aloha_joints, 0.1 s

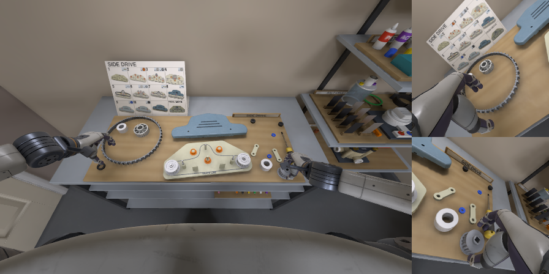R joints 23 81 -67 127 11 -55 91, 391 -359 60, 0 0 -100, 96 -27 0, 63, tips 15 8 124, 24 86 125, 6 86 125, -10 40 66, -22 39 60. L joints 79 94 -106 124 47 -37 44, 424 399 150, 1 0 -100, -100 10 0, 72, tips 15 -4 124, 24 -90 126, 7 -90 126, -10 -40 66, -21 -39 59. Torso joints 755. Base. Head 0 54. Camera 123 0 676, 58 0 -81, 0 -100 0
[1.385, 1.647, -1.852, 2.163, 0.828, -0.641, 0.776, 0.75, 0.015, -0.004, 0.124, 0.024, -0.090, 0.126, 0.007, -0.090, 0.126, -0.010, -0.040, 0.066, -0.021, -0.039, 0.059, 0.401, 1.417, -1.173, 2.215, 0.184, -0.965, 1.596, 0.66, 0.015, 0.008, 0.124, 0.024, 0.086, 0.125, 0.006, 0.086, 0.125, -0.010, 0.040, 0.066, -0.022, 0.039, 0.060, 0.755, 0.000, 0.000, 0.000, -0.001, 0.951]

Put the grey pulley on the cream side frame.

[1.386, 1.648, -1.851, 2.164, 0.832, -0.642, 0.773, 0.75, 0.015, -0.004, 0.124, 0.024, -0.090, 0.125, 0.007, -0.090, 0.125, -0.010, -0.040, 0.066, -0.021, -0.039, 0.059, 0.458, 1.390, -1.267, 2.176, 0.140, -0.951, 1.633, 0.66, 0.015, 0.008, 0.124, 0.024, 0.086, 0.125, 0.006, 0.086, 0.125, -0.010, 0.040, 0.066, -0.021, 0.039, 0.059, 0.754, 0.000, 0.000, 0.000, -0.003, 0.950]
